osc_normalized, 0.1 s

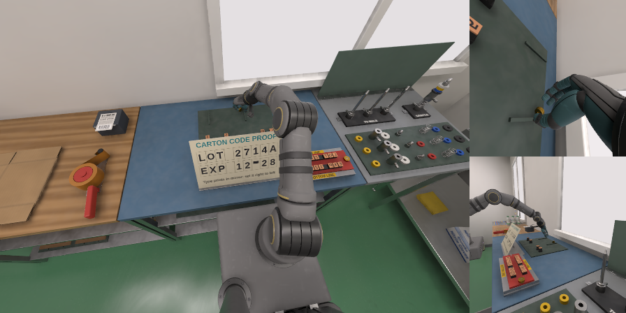R 677 13 86, 27 -23 -93, 61 79 -2, 27, tips 13 20 104, 18 60 105, 4 59 105. Base. Head -9 57. Camera 9 148 705, 53 -8 -84, -15 -99 0

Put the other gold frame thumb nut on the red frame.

[0.074, 0.008, -0.019, -0.045, -0.046, -0.080, 0.31, 0.000, 0.000, 0.000, 0.000, 0.000, 0.000, 0.000, 0.000, 0.000, 0.000, 0.000, 0.000, 0.000, 0.000]
